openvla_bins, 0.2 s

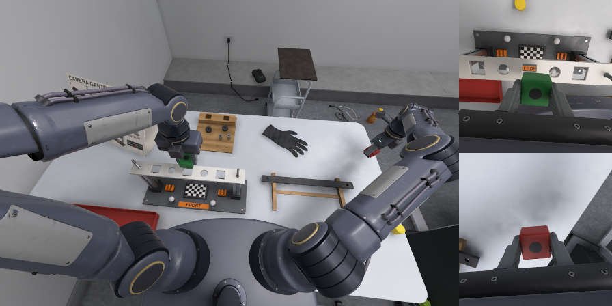R 643 -12 825, 0 53 85, 90 -37 23, 41. L -132 20 568, 0 54 84, 99 11 -7, 41. Base. Head 0 58. Camera 786, 0 -53 -85

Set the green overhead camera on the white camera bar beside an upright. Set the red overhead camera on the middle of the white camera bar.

128 128 128 128 128 128 66 164 135 133 128 127 126 66 128 128 128 128 128
